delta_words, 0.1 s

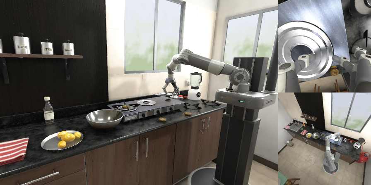R 340 340 1584, 0 100 0, 97 0 23, 50, tips 0 -40 168, 30 95 176, 0 34 169, -30 95 176. Base. Camera 1346, 0 21 98, 100 -1 0

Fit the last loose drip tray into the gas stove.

R right 0 tipaway 0 close 15t500522490i500500500m500470486r500501500 B459500499
